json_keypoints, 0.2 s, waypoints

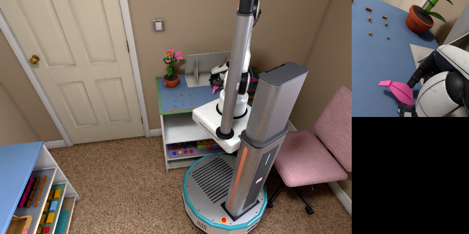R 467 -253 820, 1 -2 -100, 87 49 -1, 22, tips 21 36 177, 22 97 178, 9 62 99, -14 58 87, -31 57 79. Base. Camera -574 730 1766, 64 -37 -67, -53 -85 -4
{"arm": {"points": [466.5, -250.6, 939.9, 449.0, -263.5, 820.1, 485.4, -243.2, 819.8], "thumb": [21.1, 36.4, 176.7], "index": [21.6, 96.8, 177.9], "middle": [9.2, 62.0, 98.6], "ring": [-14.5, 58.4, 87.4], "little": [-30.7, 57.0, 79.0]}, "base": [0.0, 0.0, 0.000]}

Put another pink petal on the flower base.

{"arm": {"points": [477.8, -244.4, 1011.4, 480.0, -261.0, 891.8, 502.6, -246.4, 893.2], "thumb": [21.3, 39.3, 176.6], "index": [21.7, 93.4, 177.3], "middle": [9.1, 62.0, 98.5], "ring": [-14.7, 58.6, 87.3], "little": [-30.2, 56.9, 78.7]}, "base": [0.1, 0.0, 0.000]}
